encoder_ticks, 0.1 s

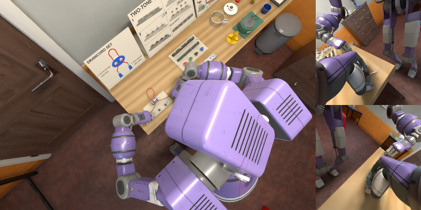R joints 35 42 -40 105 -105 72 111, 332 -120 -3, 0 0 -100, -20 98 0, 0, tips 17 37 107, 19 52 109, 7 43 66, -10 41 60. L joints 44 39 -43 97 79 -80 -80, 355 124 3, 0 0 -100, 40 92 0, 6, tips 17 -32 106, 18 -62 108, 6 -43 74, -10 -40 66. Torso joints 469. Base. Camera 229 145 1038, 14 -13 -98, -68 -73 0
2449,2523,1595,3240,851,2867,3317,0,17,37,107,19,52,109,7,43,66,-10,41,60,2546,2487,1555,3147,2951,1136,1136,6,17,-32,106,18,-62,108,6,-43,74,-10,-40,66,469,0,0,2048

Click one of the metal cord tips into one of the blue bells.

2449,2523,1595,3240,850,2867,3317,6,17,30,107,18,62,109,7,42,69,-10,40,64,2546,2487,1555,3147,2951,1136,1136,6,17,-32,106,18,-62,108,6,-43,74,-10,-40,66,469,0,0,2048
